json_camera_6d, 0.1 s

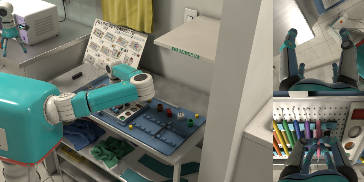R -103 60 1743, 2 82 57, 9 57 -82, 9, tips 0 -11 122, 12 0 122, 0 12 123, -12 0 123. L -649 -221 1767, 0 84 55, 94 19 -29, 126, tips 0 73 123, 73 0 123, 0 -73 123, -73 0 123. Base. Camera 1789, 0 -84 -55
{"right": {"position": [-0.103, 0.060, 1.743], "rotation": [0.996, -0.067, 0.064, 0.091, 0.565, -0.820], "gripper": 0.009, "thumb": [0.000, -0.011, 0.122], "index": [0.012, 0.000, 0.122], "middle": [0.000, 0.012, 0.123], "ring": [-0.012, 0.000, 0.123]}, "left": {"position": [-0.649, -0.221, 1.767], "rotation": [0.350, -0.512, 0.784, 0.937, 0.191, -0.294], "gripper": 0.126, "thumb": [0.000, 0.073, 0.123], "index": [0.073, 0.000, 0.123], "middle": [0.000, -0.073, 0.123], "ring": [-0.073, 0.000, 0.123]}, "base": [0.000, 0.000, 0.000]}

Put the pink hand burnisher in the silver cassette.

{"right": {"position": [-0.103, 0.064, 1.745], "rotation": [0.996, -0.066, 0.065, 0.091, 0.564, -0.821], "gripper": 0.000, "thumb": [0.000, -0.001, 0.116], "index": [-0.002, 0.000, 0.114], "middle": [0.000, -0.004, 0.114], "ring": [0.004, 0.000, 0.114]}, "left": {"position": [-0.649, -0.221, 1.767], "rotation": [0.350, -0.512, 0.784, 0.937, 0.191, -0.294], "gripper": 0.126, "thumb": [0.000, 0.073, 0.123], "index": [0.073, 0.000, 0.123], "middle": [0.000, -0.073, 0.123], "ring": [-0.073, 0.000, 0.123]}, "base": [0.000, 0.000, 0.000]}
